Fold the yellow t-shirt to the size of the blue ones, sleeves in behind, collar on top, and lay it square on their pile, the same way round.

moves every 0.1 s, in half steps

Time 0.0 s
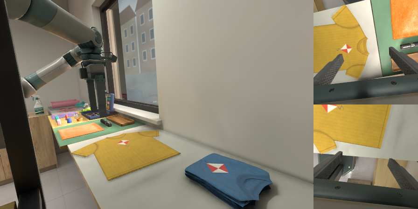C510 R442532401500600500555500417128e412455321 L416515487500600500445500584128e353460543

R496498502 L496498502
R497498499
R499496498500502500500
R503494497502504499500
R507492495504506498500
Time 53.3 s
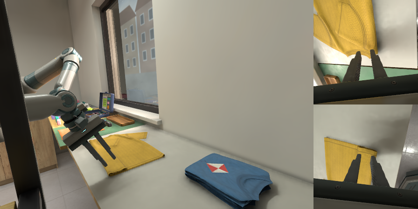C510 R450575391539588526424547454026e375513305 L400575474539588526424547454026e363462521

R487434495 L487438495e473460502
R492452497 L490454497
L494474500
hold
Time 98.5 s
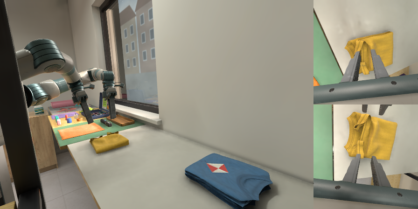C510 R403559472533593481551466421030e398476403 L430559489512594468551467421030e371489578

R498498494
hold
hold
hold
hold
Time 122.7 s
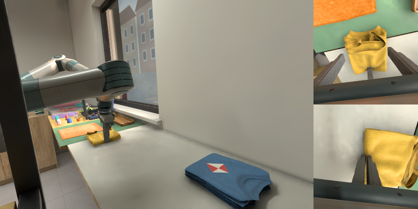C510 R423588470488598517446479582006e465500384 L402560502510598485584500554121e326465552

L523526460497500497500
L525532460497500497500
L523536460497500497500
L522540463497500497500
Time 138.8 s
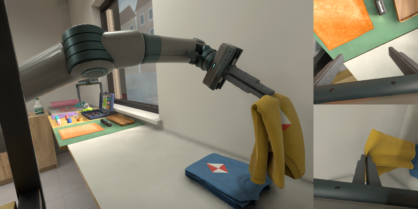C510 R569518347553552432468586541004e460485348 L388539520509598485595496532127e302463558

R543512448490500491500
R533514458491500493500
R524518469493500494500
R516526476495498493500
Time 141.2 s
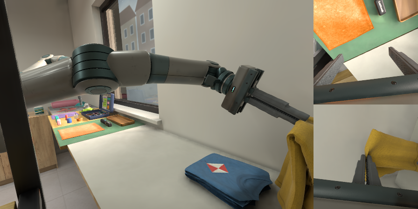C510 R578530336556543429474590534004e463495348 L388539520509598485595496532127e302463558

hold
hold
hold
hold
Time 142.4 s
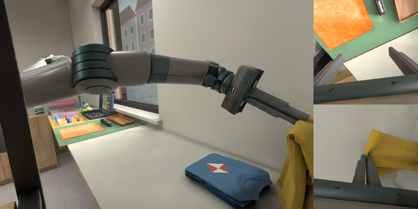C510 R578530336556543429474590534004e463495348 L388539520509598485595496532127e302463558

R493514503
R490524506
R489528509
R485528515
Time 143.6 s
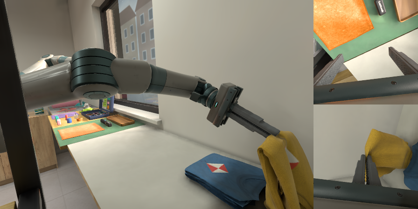C510 R570542346556543429474590534004e463498346 L388539520509598485595496532127e302463558

R470524532
R474524530503500501500
R475524528
R476524527503500501500
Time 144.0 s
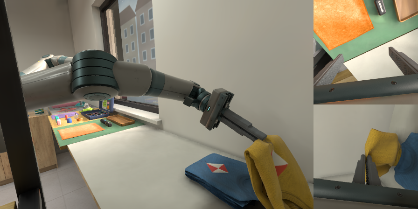C510 R566547352556544430473590535004e463499347 L388539520509598485595496532127e302463558

R478522524
R479520522501500502500
R482516518e502498516
R487510512501500502500e502496514
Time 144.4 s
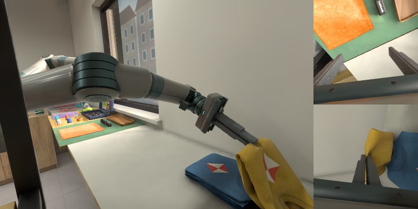C510 R563551355555545430472589535004e463499347 L388539520509598485595496532127e302463558

Re503500512
R494500502
hold
hold
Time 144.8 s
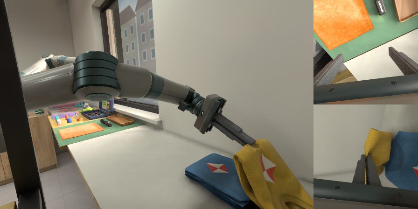C510 R562552356555546430472589536004e463499348 L388539520509598485595496532127e302463558

hold
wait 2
R493502503
R489508509
R486514514502500499500
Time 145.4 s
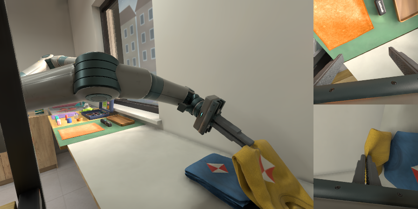C510 R561553357555546430472589536004e464499348 L388539520509598485595496532127e302463558

R483516518
R482518518
R480520519501500502500
R481522521
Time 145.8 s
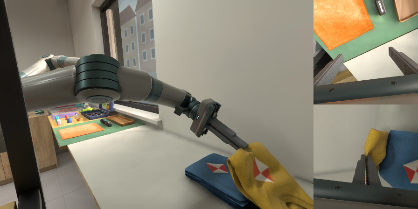C510 R559557360555546430472589537004e464500349 L388539520509598485595496532127e302463558

R479524524
R478526524
R476526527503500501500
R476526527
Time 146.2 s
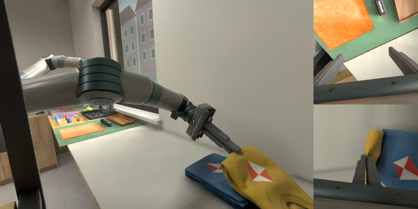C510 R556561364555547431471588537004e464502350 L388539520509598485595496532127e302463558

R475528528
R475528528503500501500
R473528528503500503500
R473526528
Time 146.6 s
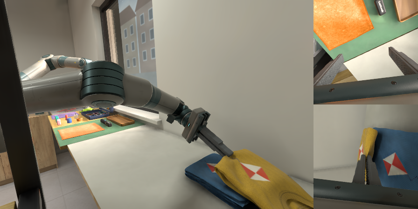C510 R552566369554549432470587539004e465504352 L388539520509598485595496532127e302463558

R472524531
R472520531503500501500
R472516531503500503500
R472512533
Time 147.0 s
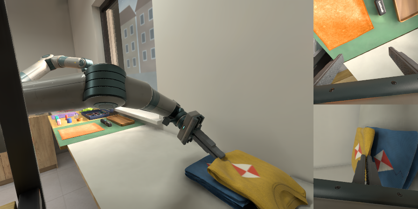C510 R548570373554550432469586540004e465505354 L388539520509598485595496532127e302463558

R471510534503500503500
R470508532
R472508531503502503500e502496525
R474506530e501496523
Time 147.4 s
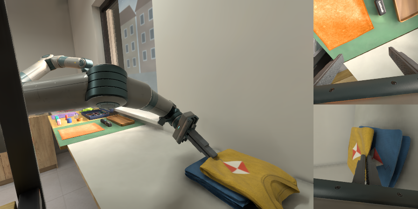C510 R544572379553552433468585541004e466505357 L388539520509598485595496532127e302463558

R474504530
R473502528503500501500
R474502526503500501500
R478500524503500503500
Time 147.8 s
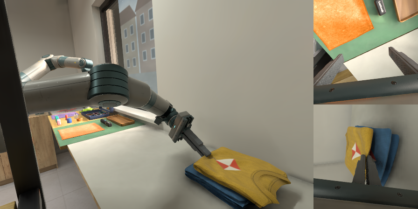C510 R540573384552553434467585542004e466505359 L388539520509598485595496532127e302463558

R481500521
R486498514
R490498508
hold
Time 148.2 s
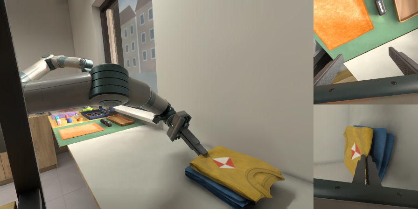C510 R538573386552555434466584543004e466505360 L388539520509598485595496532127e302463558

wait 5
R499498498
hold
hold
R498498501
hold
hold
R494498502
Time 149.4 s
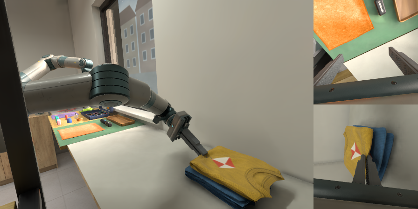C510 R538574387552555434466584543004e466505361 L388539520509598485595496532127e302463558

R493498505
R490500508
R489500511
R487502512503500501500
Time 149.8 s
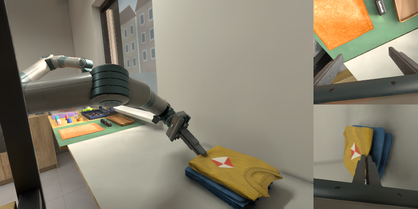C510 R537574388552555434466584543004e466505362 L388539520509598485595496532127e302463558

R486502512
R486502512
R487502512
R489500511
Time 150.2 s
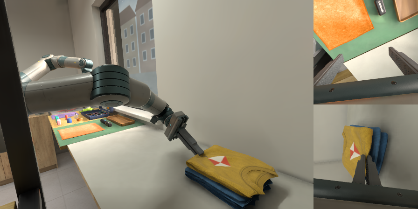C510 R536575390551556435466583544004e466505362 L388539520509598485595496532127e302463558

R491500510
hold
hold
hold
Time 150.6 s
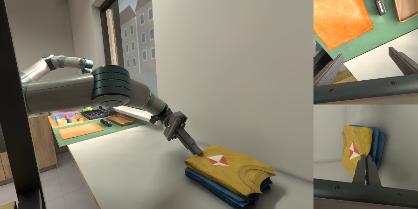C510 R535575391551556435466583544004e467506363 L388539520509598485595496532127e302463558

hold
R498492496500500500514
R500488496500500500528
R501484493
R503484492500500500508
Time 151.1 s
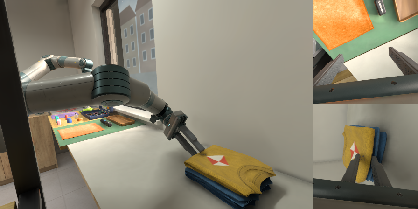C510 R535574391551556435466583544032e466505363 L388539520509598485595496532127e302463558

R503484490
R503486492
hold
hold
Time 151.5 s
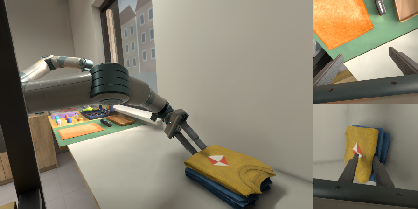C510 R536572390551556435466583544040e466504362 L388539520509598485595496532127e302463558

R493496505
R487496512
R482494520
R478490524
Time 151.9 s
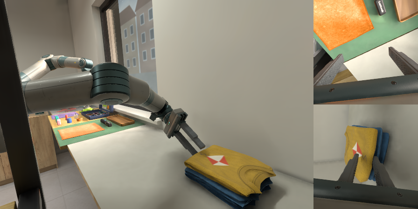C510 R535572391551556435466583544040e466504362 L388539520509598485595496532127e302463558

R474484530
R471474534500500500510
R471458534
R474444530503500501508
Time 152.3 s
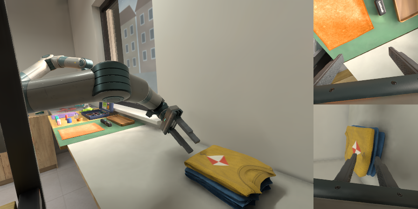C510 R531568396551556435466583544050e466502365 L388539520509598485595496532127e302463558

R480444519505500502500
R487450510507500506510
R492456501510500509500
R496456500511502511510
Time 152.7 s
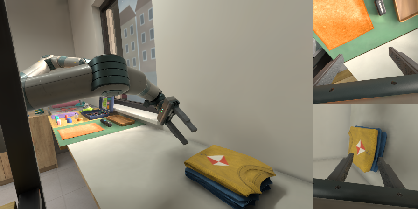C510 R528560399550559437463580547068e466498364 L388539520509598485595496532127e302463558

R496454500513502510500
R494454500513500510512e494470490
R492452501515500511500e493472483
R492452501515500511511e493476483
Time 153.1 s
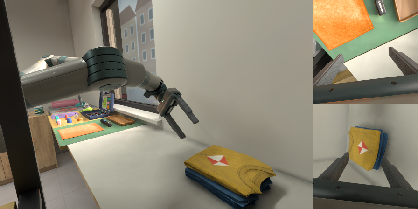C510 R528553399546567442459574553090e464493361 L388539520509598485595496532127e302463558

R494452500516500513500e493480483
R494456500516500513504e493482483
R495456498516500513500e494482485
R496456495517500515505e492474486
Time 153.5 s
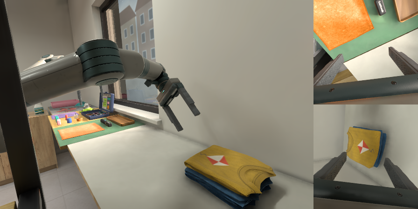C510 R527546399541575448454566559105e463490357 L388539520509598485595496532127e302463558

R499458492517500515500e489472485
R500456489519500514504e491478482
R502460484518500512500
R505460481518500512504
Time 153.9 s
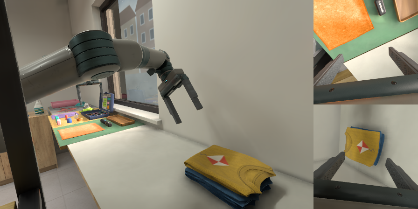C510 R527540398535582456449557565114e461486353 L388539520509598485595496532127e302463558

R508464477516500513500
R509464475516500513504
R511468474516500513500
R510470472516500513503
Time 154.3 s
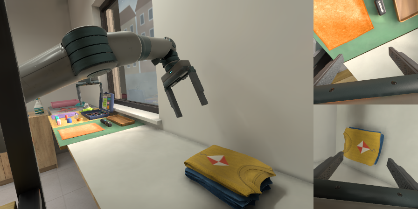C510 R529533394528589465445545570122e460485349 L388539520509598485595496532127e302463558

R512472471515500511500
R511474474513500510503
R511476474513500510500
R510480477512500508500
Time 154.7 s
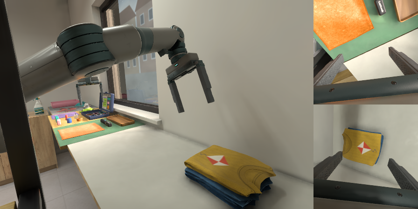C510 R531530389522594473442535574128e460484347 L388539520509598485595496532127e302463558

R506486482
hold
hold
R497496499
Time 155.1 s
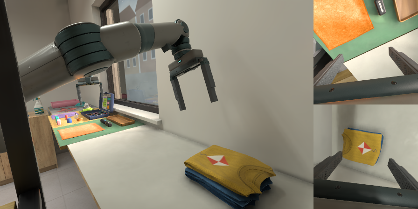C510 R532528387520595476441531575128e459484346 L388539520509598485595496532127e302463558

hold
hold
hold
hold
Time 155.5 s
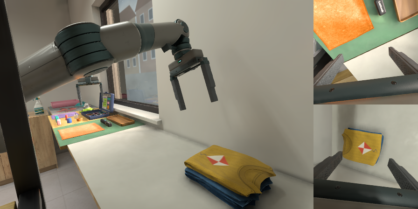C510 R533528387520595476442531575128e459484346 L388539520509598485595496532127e302463558

hold
hold
hold
hold
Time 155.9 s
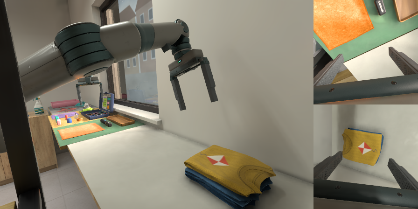C510 R533528387520595476442531575128e459484346 L388539520509598485595496532127e302463558

done
